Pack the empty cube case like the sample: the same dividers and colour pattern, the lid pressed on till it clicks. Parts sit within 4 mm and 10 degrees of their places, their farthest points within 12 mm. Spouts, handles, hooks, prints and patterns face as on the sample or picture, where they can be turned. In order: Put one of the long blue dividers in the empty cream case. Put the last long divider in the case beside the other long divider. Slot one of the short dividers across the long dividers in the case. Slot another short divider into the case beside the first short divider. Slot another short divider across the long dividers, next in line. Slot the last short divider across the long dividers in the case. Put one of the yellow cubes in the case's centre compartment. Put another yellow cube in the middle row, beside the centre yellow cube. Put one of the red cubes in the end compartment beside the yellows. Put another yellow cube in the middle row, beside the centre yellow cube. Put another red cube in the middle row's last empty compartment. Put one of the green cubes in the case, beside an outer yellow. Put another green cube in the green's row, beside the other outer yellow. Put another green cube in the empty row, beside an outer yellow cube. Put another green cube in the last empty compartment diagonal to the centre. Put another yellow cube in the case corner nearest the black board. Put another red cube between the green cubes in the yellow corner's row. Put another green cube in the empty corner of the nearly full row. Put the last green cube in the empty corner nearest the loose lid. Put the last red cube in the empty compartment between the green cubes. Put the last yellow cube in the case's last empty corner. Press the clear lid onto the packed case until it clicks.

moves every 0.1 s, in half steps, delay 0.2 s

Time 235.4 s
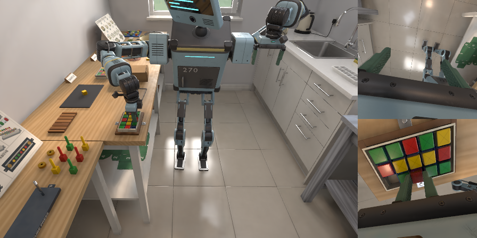C537 R444657465499600509502491600024e402588521 L607593496500600499400500506110e657545555

hold
hold
hold
hold
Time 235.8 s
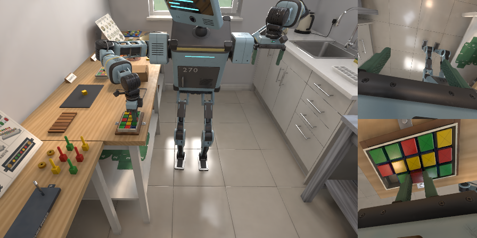C537 R444658465499600501502499600024e400588525 L607593496500600499400500506110e657545555

R500502500500500500510
hold
hold
R500502500502500500500
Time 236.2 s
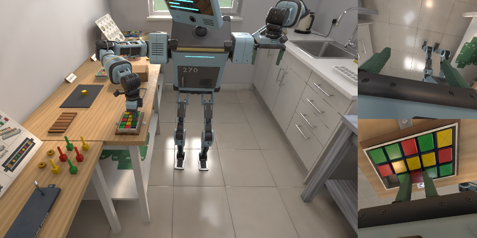C537 R444658465499600501502499600031e400588525 L607593496500600499400500506110e657545555

R500498500
R500490500
R498476502
R490456507500502500500e491494515
